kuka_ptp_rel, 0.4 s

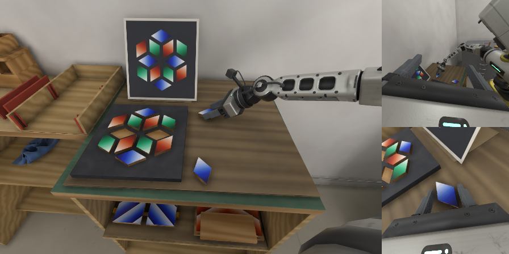R joints 83 68 -108 89 -55 21 -46, 552 -314 32, 60 47 -64, 62 -79 0, 57. L joints 74 42 -13 88 -47 86 -47, 402 184 503, -3 -100 -7, -93 5 -37, 110. Torso joints 413. Base. Head -25 43. Camera 115 -35 432, 66 -31 -68, -42 -91 0

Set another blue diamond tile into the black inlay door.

R: PTP_REL {A1 0.08, A2 0.03, A3 0.00, A4 0.04, A5 -0.01, A6 0.04, A7 0.06}
R: GRIP(31.8)
